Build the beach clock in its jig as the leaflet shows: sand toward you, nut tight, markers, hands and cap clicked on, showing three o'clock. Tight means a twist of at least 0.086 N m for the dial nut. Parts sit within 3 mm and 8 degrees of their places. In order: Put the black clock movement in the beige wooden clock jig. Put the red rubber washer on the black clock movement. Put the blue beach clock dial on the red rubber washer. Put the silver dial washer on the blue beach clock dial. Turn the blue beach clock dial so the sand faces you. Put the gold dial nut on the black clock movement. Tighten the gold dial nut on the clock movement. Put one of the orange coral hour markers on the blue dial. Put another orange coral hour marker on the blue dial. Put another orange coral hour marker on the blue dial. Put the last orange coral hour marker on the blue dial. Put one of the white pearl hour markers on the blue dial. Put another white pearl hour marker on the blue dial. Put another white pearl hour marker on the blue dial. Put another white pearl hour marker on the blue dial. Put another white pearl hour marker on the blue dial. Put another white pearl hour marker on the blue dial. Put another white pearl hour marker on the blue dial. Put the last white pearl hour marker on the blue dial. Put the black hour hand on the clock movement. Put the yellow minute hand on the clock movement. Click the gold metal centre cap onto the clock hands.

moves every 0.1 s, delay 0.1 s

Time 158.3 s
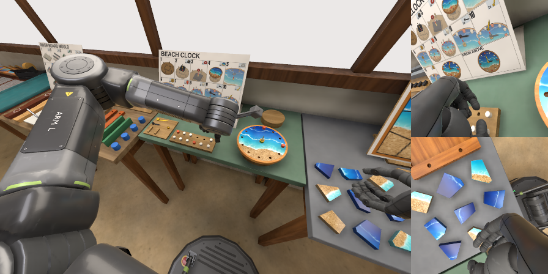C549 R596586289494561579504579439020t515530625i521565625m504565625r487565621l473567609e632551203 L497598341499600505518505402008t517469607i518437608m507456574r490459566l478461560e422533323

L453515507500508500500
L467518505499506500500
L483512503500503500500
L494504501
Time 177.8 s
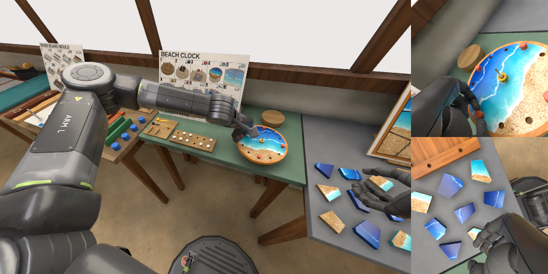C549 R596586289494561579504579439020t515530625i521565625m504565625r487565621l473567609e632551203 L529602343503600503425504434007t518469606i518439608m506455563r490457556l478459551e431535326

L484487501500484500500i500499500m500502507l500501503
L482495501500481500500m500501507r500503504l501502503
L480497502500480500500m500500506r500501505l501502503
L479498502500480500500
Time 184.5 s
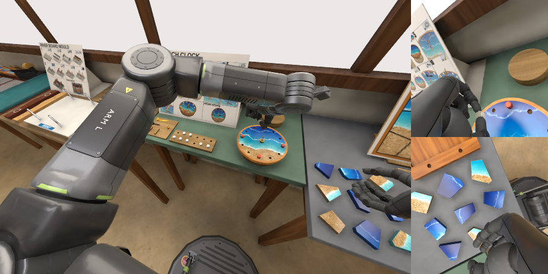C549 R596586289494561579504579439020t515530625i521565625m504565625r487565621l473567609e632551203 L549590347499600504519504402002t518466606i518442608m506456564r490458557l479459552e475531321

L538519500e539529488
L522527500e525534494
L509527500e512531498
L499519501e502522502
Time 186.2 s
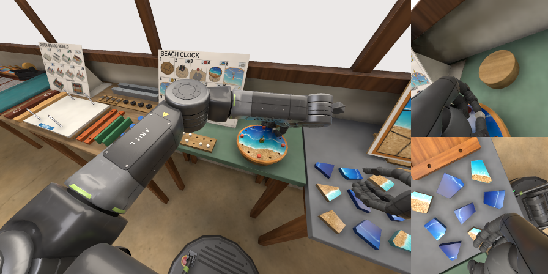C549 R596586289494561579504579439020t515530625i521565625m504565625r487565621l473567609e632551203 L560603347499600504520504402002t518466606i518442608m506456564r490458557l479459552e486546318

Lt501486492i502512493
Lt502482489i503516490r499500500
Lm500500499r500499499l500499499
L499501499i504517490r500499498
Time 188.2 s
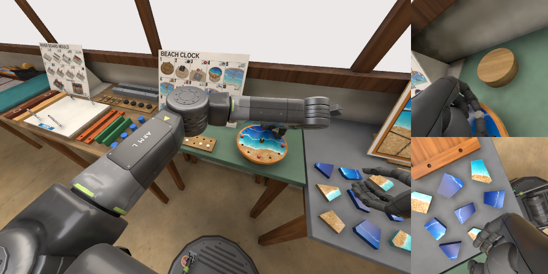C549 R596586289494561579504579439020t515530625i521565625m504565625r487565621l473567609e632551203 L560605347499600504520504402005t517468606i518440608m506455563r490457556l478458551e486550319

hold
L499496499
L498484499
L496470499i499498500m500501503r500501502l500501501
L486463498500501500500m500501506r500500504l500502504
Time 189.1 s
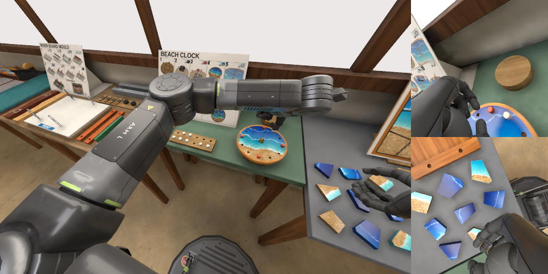C549 R596586289494561579504579439020t515530625i521565625m504565625r487565621l473567609e632551203 L548590346500600505517505402007t517469606i518437608m506456570r490458561l478460556e470542325

L443504492499503501500m500500502r500501504l500500502e447501512
L444508493499503501500m500500502r500500502l500500501
L445511492500503500500r500500502l500500501
L445515492
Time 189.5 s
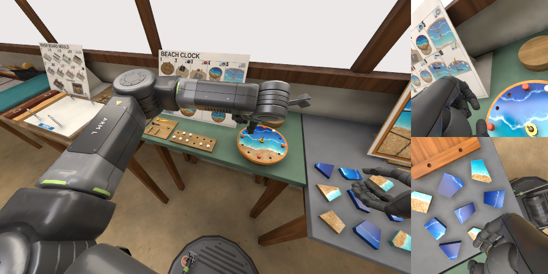C549 R596586289494561579504579439020t515530625i521565625m504565625r487565621l473567609e632551203 L526592343500600505513505401007t517469607i518437608m506456573r490460565l479461559e449544328

L444516492500502501500m500500501
L445516492499503501500e446506494
L448516492499503500500e446505490
L458517494500502500500
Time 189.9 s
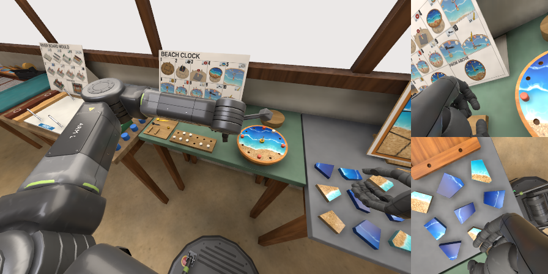C549 R596586289494561579504579439020t515530625i521565625m504565625r487565621l473567609e632551203 L505599339500600505509505401007t517469607i518437608m507456574r490460566l479461560e426547326

L471518496
L485513497499501501500
L494505499
hold
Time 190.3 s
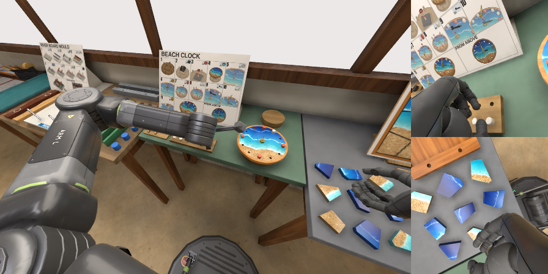C549 R596586289494561579504579439020t515530625i521565625m504565625r487565621l473567609e633551203 L495605338500600504507504400007t517469607i518437608m507456574r490460566l479461560e419550324

hold
hold
L500508500
L500517500
L499521499
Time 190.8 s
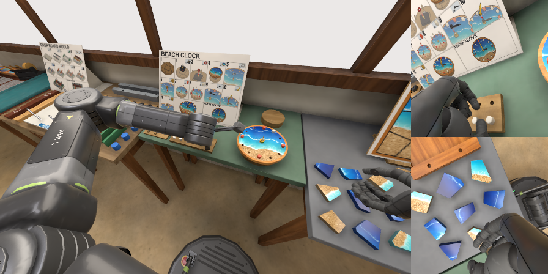C549 R596586289494561579504579439020t515530625i521565625m504565625r487565621l473567609e633551203 L495607338499600504507504400007t517469607i518437608m507456574r490460566l479461560e419552324

L499516499
L499509499
hold
hold
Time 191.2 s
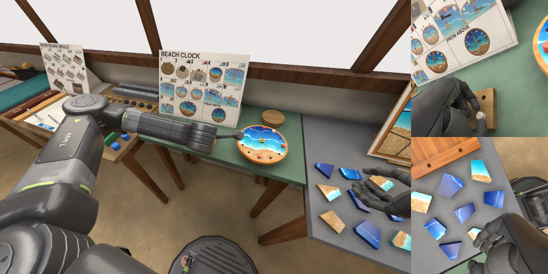C549 R596586289494561579504579439020t515530625i521565625m504565625r487565621l473567609e633551203 L495613338499600504507504400007t517469607i518437608m507456574r490460566l479461560e419554324

L499499500t500497500i500503500
Lt500495500i500505500
hold
Li500505500
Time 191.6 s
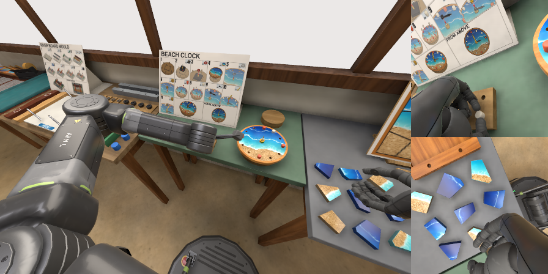C549 R596586289494561579504579439020t515530625i521565625m504565625r487565621l473567609e633551203 L495613338499600504507504400002t517466607i518441608m507456574r490460566l479461560e419554324

Lt500502499i500501499
Lt501499498i501503498m500500498r500500498l500500498
Lm500500497r500500497l501500497
Lt501496498i501503499m500500497
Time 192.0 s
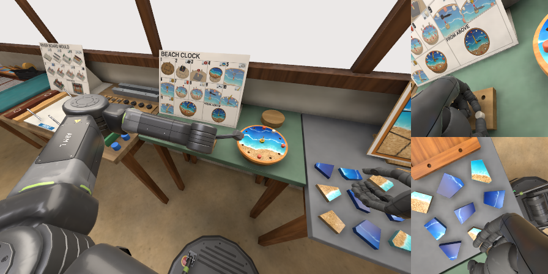C549 R596586289494561579504579439020t515530625i521565625m504565625r487565621l473567609e633551203 L495613338499600504507504400002t518466606i519442607m507456573r490460564l479461558e419554324

Li500503499m500500497r500500497l501499497
Lm500500497r500500497
Lt500496499m500500497l500500498
Lm500500497r500500497l500500498
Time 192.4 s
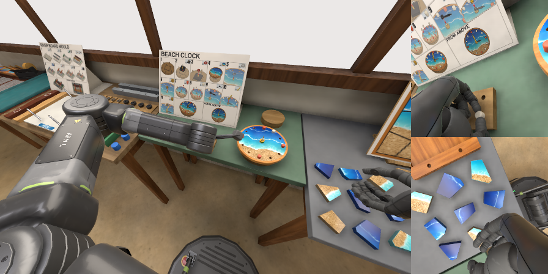C549 R596586289494561579504579439020t515530625i521565625m504565625r487565621l473567609e633551203 L495613338499600504507504400002t518466606i518442607m507456569r490460561l479460555e419554324

Li501503499m500500497l500500498
hold
Lm500500497r500499499l500499499
hold
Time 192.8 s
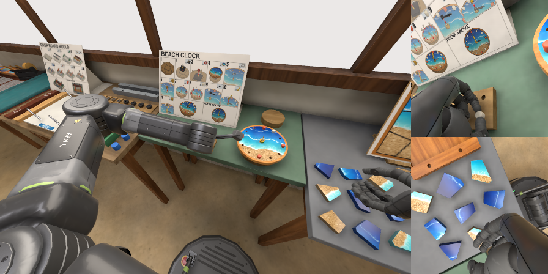C549 R596586289494561579504579439020t515530625i521565625m504565625r487565621l473567609e633551203 L495613338499600504507504400001t517466606i519442608m507456566r490460559l479460553e419554324

L499498499
L499497499r499499499l500499499
L499494500
L500490500
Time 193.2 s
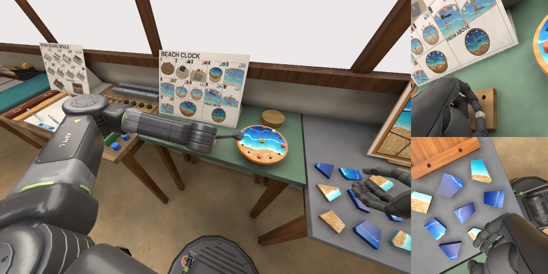C549 R596586289494561579504579439020t515530625i521565625m504565625r487565621l473567609e633551203 L495612338499600504507504400001t517466606i519442608m507456564r490459558l478459552e419554324

L503484500501501500500e503491501
L510477499501503500500e507486503
L523472499500507500500e516484506
L538471500500511500500e528485508
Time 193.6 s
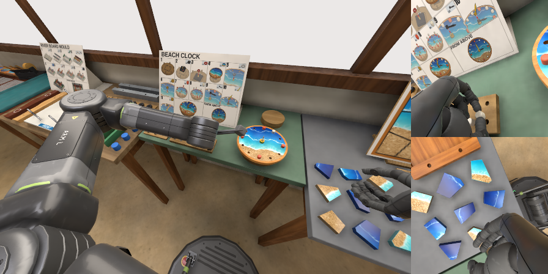C549 R596586289494561579504579439020t515530625i521565625m504565625r487565621l473567609e633551203 L499604338500600505503505400001t517466606i519442608m507456564r490459558l478458552e422549325

L549474500500515500500e534486509
L554476500500516500500e539487507
L555478500500516499500e540488505
L555479500500516499500
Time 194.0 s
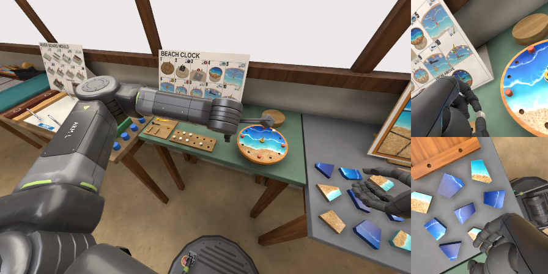C549 R596586289494561579504579439020t515530625i521565625m504565625r487565621l473567609e632551203 L520595339500600504482504402001t517466606i519442608m507456564r490459558l478458552e437544328

L555485500500517499500
L556491500500518499500
L557496500500518499500
L558498500501517499500e542501496
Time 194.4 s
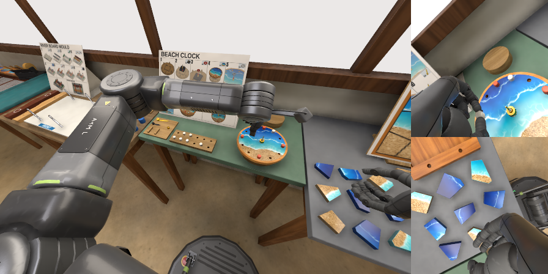C549 R596586289494561579504579439020t515530625i521565625m504565625r487565621l473567609e632551203 L543590339501600503459504409001t517466606i519442608m507456564r490459558l478458552e453543328

L554504500501516499500e541502494
L549513500501515499500
L536523500500511499500
L519529500500506499500
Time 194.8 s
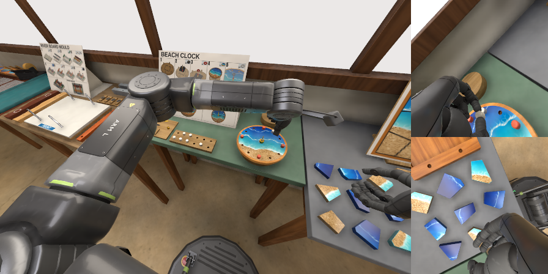C549 R596586289494561579504579439020t515530625i521565625m504565625r487565621l473567609e632551203 L563595339502600503442504419001t517466606i519442608m507456564r490459558l478458552e467546326

L505525500
L499514500
hold
hold
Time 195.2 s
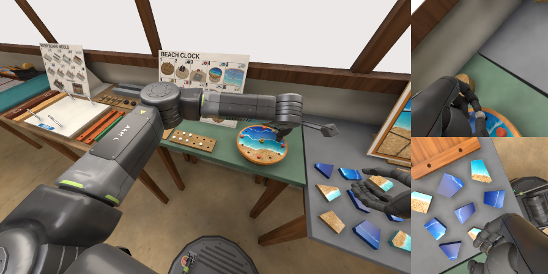C549 R596586289494561579504579439020t515530625i521565625m504565625r487565621l473567609e632551203 L565602339503600503440504420001t517466606i519442608m507456564r490459558l478458552e469550325

hold
L498502500
L498505500
L498505499500501500500
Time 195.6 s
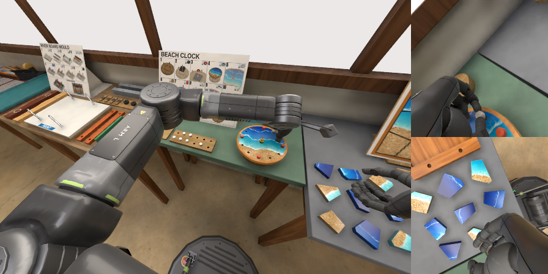C549 R596586289494561579504579439020t515530625i521565625m504565625r487565621l473567609e632551203 L564603339503600503441504420001t517466606i519442608m507456564r490459558l478458552e469551326

L499501499
hold
hold
Lt502492496i501508496m500500501l501501501
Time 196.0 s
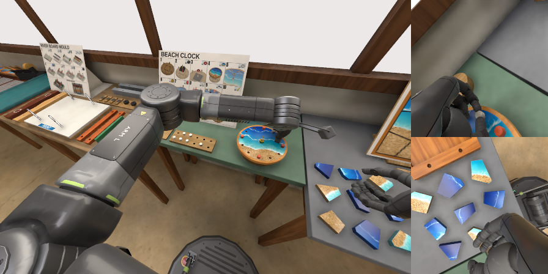C549 R596586289494561579504579439020t515530625i521565625m504565625r487565621l473567609e632551203 L564603339503600503440504420001t517465606i519442608m507456564r490459558l478458552e469551326

Lt503486492i502513493
Lt503482489i503516490m500499500r500499500l501500500
Lm500499499r500499499l500499499
L499501499t503481489i504517490
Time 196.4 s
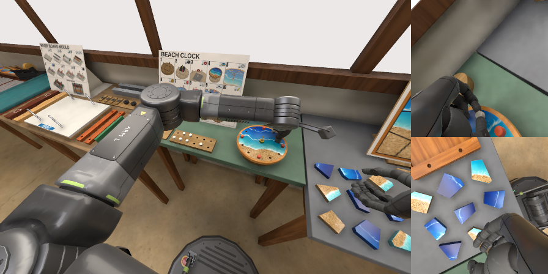C549 R596586289494561579504579439020t515530625i521565625m504565625r487565621l473567609e632551203 L564603339503600503440504420001t518465606i518443608m507455564r490458558l479459552e469551326

L499504499m500500499r500499498l500500499
L499505499t502481489m500500499l500500499
L499507499
L499508500
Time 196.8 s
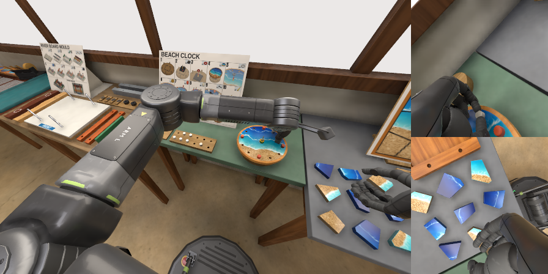C549 R596586289494561579504579439020t515530625i521565625m504565625r487565621l473567609e632551203 L565604339503600504440505420002t518465606i518443608m507455563r490457556l478458551e469552326

L499509500
hold
hold
hold
L499503499
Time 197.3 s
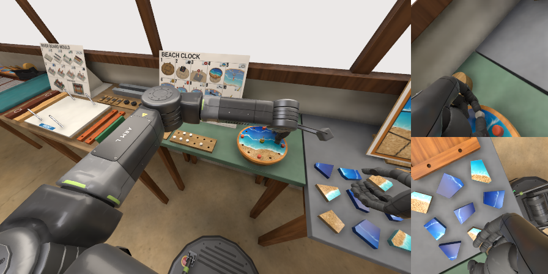C549 R596586289494561579504579439020t515530625i521565625m504565625r487565621l473567609e633551204 L565605340503600504440505420002t518465606i518443608m507455563r490457556l478458551e469552326

L499501499t502486493i503513493
L499500499t501495498i501505498
Lt500501500i500499500
Lt500502500
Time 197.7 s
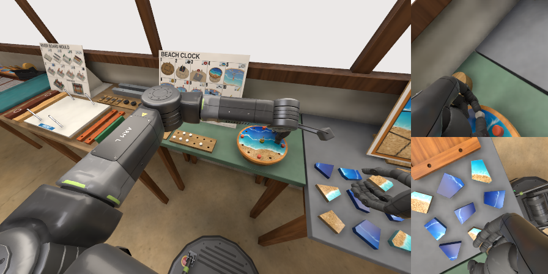C549 R596586289494561579504579439020t515530625i521565625m504565625r487565621l473567609e632551203 L565605339503600503440504420002t518466606i518443608m507455563r490457556l478458551e469552326

Lt500502500i500498500
Lt500503500i500498500
L498499500
Le501496500
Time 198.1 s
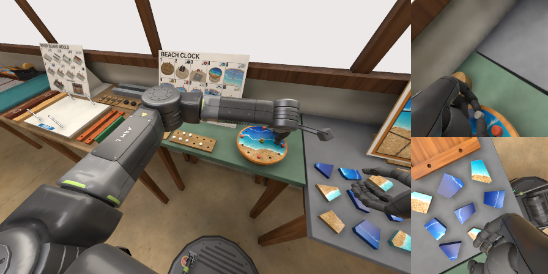C549 R596586289494561579504579439020t515530625i521565625m504565625r487565621l473567609e632551203 L564605339503600503440504420006t518468606i518440608m507455563r490457556l478458551e469552326

L498497500t500502500i499499500
L498484500t500502501i500499500
L496471500500499500500t500501500i500498500m500501502r500501502l500501501
L486462500500496500500t500499500m500501506r500501504l500502504
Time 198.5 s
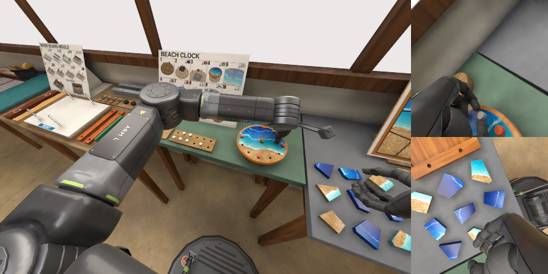C549 R596586289494561579504579439020t515530625i521565625m504565625r487565621l473567609e632551203 L564600339503600503440504420008t518470606i518439608m507455563r490458556l478458551e468549326

L473464500500493500500m500502507l501503504
L458477501500489500500m500501507r500501506l501501505e470485506
L448491501500487500500m500500505e463491506
L443499501500485500500m499499504r500501505l500500503e459497505
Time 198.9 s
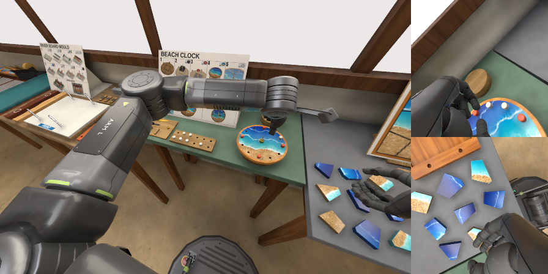C549 R596586289494561579504579439020t515530625i521565625m504565625r487565621l473567609e632551203 L549590339502600504451505413007t518469606i518438608m507457572r490459563l479461557e457542328

L443500501500485500500r500501503e461498502
L444503501500485500500r500500502l500500502e460501501
L443507502500485501500r500500501e460502499
L443511502499485501500e460505497
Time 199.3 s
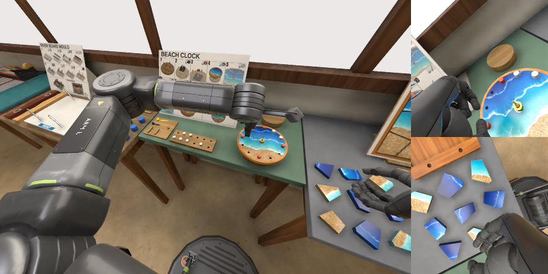C549 R596586289494561579504579439020t515530625i521565625m504565625r487565621l473567609e632551203 L528591340502600505470505405007t518469606i518437608m506456574r490460566l478461559e440543328

L444512502499485501500e460506495
L444514501499485500500e460508493
L445514501500486500500e460508491
L444513501500486501500e459508488
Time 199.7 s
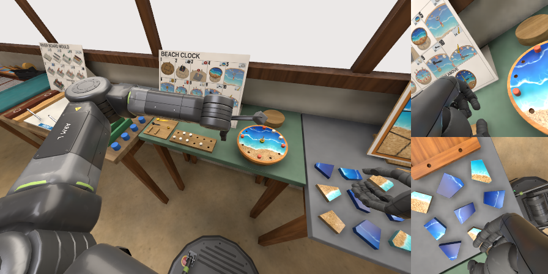C549 R596586289494561579504579439020t515530625i521565625m504565625r487565621l473567609e632551203 L506597340501600505490505401007t518469606i518437608m506456574r490460566l478461559e424545325

L447514501500486501500e462508487
L457516501500488501500e470508488
L470518500500492501500
L485511500500496500500
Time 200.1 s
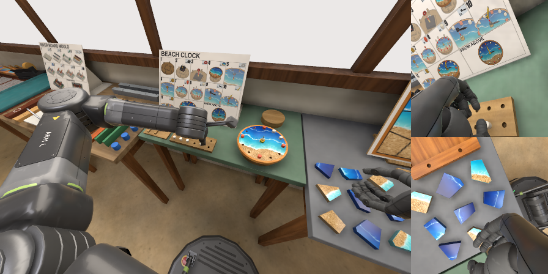C549 R596586289494561579504579439020t515530625i521565625m504565625r487565621l473567609e633551203 L489604341500600505506505400007t518469606i518437608m506456574r490460566l478461559e412549321

hold
hold
hold
L500508499
L500517499
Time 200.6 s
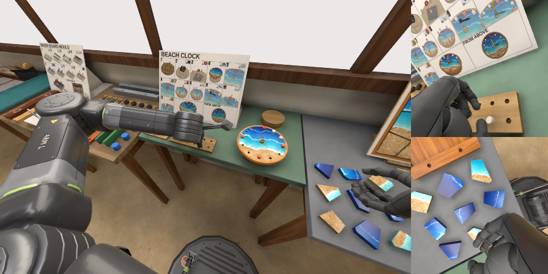C549 R596586289494561579504579439020t515530625i521565625m504565625r487565621l473567609e633551203 L487605341500600505507505400007t518469606i518437608m506456574r490460566l478461559e410550320

L499521499
L500516500
L500509499
hold
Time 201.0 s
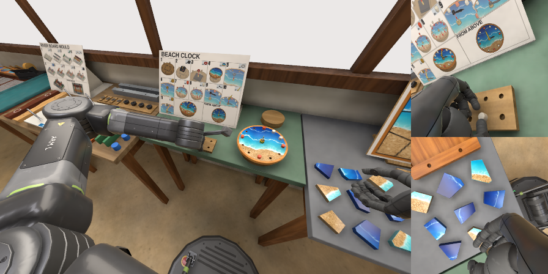C549 R596586289494561579504579439020t515530625i521565625m504565625r487565621l473567609e633551203 L487613341500600504507504400007t518469606i518437608m506456574r490460566l478461559e411554320

hold
Lt500498500i500503500
L499499500t499495500i500505500
hold
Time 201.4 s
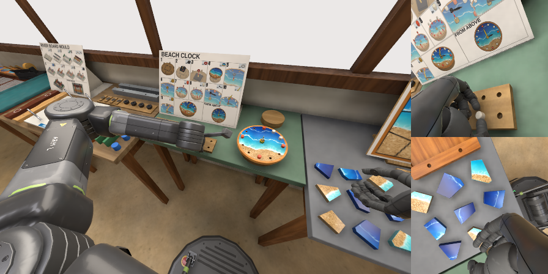C549 R596586289494561579504579439020t515530625i521565625m504565625r487565621l473567609e633551203 L487613341500600505507505400004t518467606i518440608m506456574r490460566l478461559e411554320

Li501505500
Lt500502500i500501500
Lt501499498i501503498m500500499r500500499l501500499
Lm501500497r500500497l501500497
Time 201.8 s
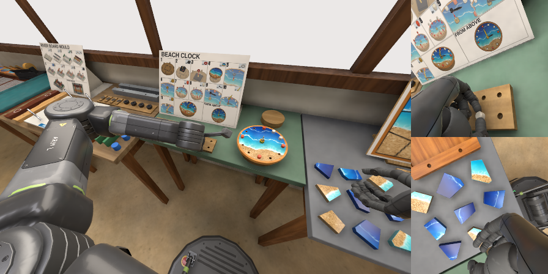C549 R596586289494561579504579439020t515530625i521565625m504565625r487565621l473567609e633551203 L487613341500600505507505400003t517467606i519442608m506456574r490460566l478461559e411554320

Lt501497499i500502499
Lt500498500m500500497r500500497
Lm500500497r500499498l500499498
Li500502499r500499498
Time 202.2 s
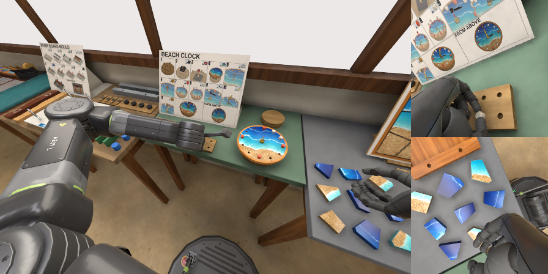C549 R596586289494561579504579439020t515530625i521565625m504565625r487565621l473567609e633551203 L487613341500600505507505400002t518466606i518442608m506456570r490460562l479460556e411554320

Li500503499
hold
hold
L499498499
L499496499
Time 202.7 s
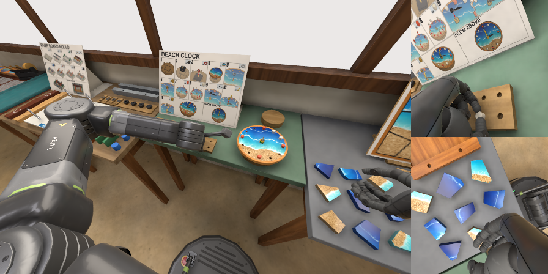C549 R596586289494561579504579439020t515530625i521565625m504565625r487565621l473567609e633551203 L487613341500600505507505400002t518466606i518443608m507456569r490459561l479460555e411554320

L499493499
L500490499
L503483499
L508478497e509487505
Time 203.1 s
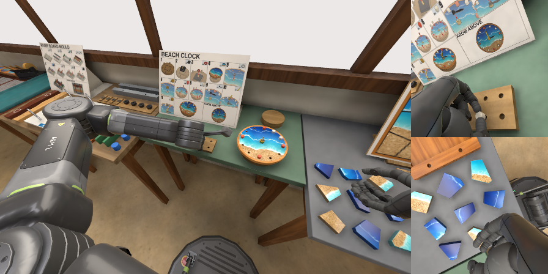C549 R596586289494561579504579439020t515530625i521565625m504565625r487565621l473567609e633551203 L487610341500600505507505400002t518466606i518443608m507456569r490459561l479460555e411553320

L523477493
L539480489
L549481486
L550482485e559491513
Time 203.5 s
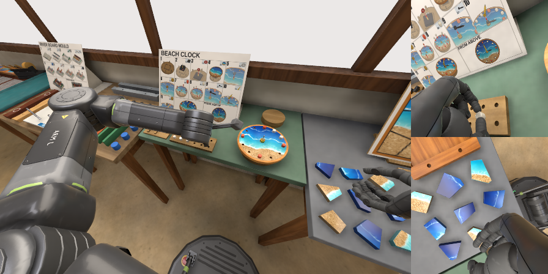C549 R596585289494561579504579439020t515530625i521565625m504565625r487565621l473567609e633551203 L499601338500600505507505400002t518466606i518443608m507456569r490459561l479460555e426548326

L549482485e558482508
L549481485500499500500e558468503
L549482485e555467499
L550483485e554468494
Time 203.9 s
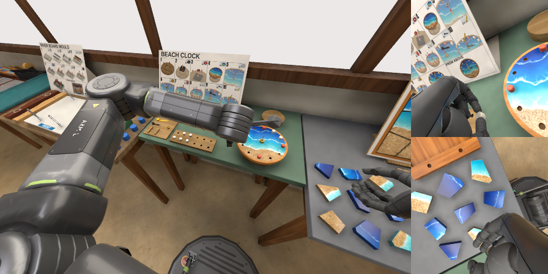C549 R596586289494561579504579439020t515530625i521565625m504565625r487565621l473567609e632551203 L518595332499600505508505400002t518466606i518443608m507456569r490459561l479460555e448538328

L550488485t500497499m500500499e554476490
L550491485t500496499r500499499l500500499e554485487
L551495485t500496498i500504498m500500498r500499498e552496486
L550499485t501495498i501504498l500500498e551503484
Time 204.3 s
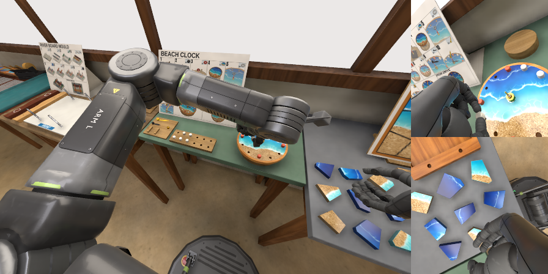C549 R596586289494561579504579439020t515530625i521565625m504565625r487565621l473567609e632551203 L539591327499600504508504400001t517466606i518443608m507456568r490459561l479460554e470532323

L544509486m500499498r499499498
L537519488m500499498l500499499e538521487
L522526493r500500498l500499499e523531494
L509526497e511533499
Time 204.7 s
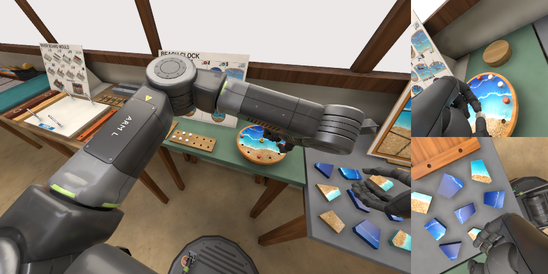C549 R596586289494561579504579439020t515530625i521565625m504565625r487565621l473567609e632551204 L556596322499600504508504400002t518466606i519443608m507455565r490458558l478459553e484539319

L500517499e503522501
Lt500497499i500503499
Lm500501501r500500501l501501501
Lm500501502r500500502l501501502
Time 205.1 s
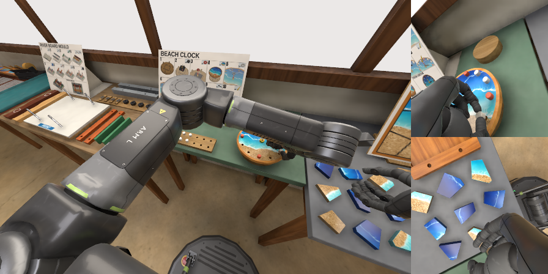C549 R596586289494561579504579439020t515530625i521565625m504565625r487565621l473567609e632551203 L557601321499600504508504400002t518466606i518443608m507455565r490458557l478459552e485544319

L499499500500499500500
Lm500500502r500501502
hold
L499501500
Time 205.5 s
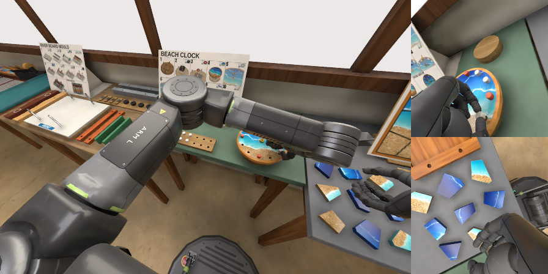C549 R596586289494561579504579439020t515530625i521565625m504565625r487565621l473567609e632551203 L557601321499600504509504401001t518466607i518442608m507456567r490459560l479460554e485544319

L500503500
L500504500
L499502500
hold
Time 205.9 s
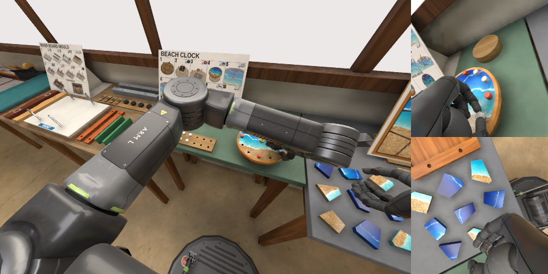C549 R596586289494561579504579439020t515530625i521565625m504565625r487565621l473567609e632551203 L558603322499600504509504401001t517466606i518442608m507456568r490459560l479460554e485545319

hold
hold
Lt501494497i501506497m500500501l500500501
Lt501489494i502510494m499500500
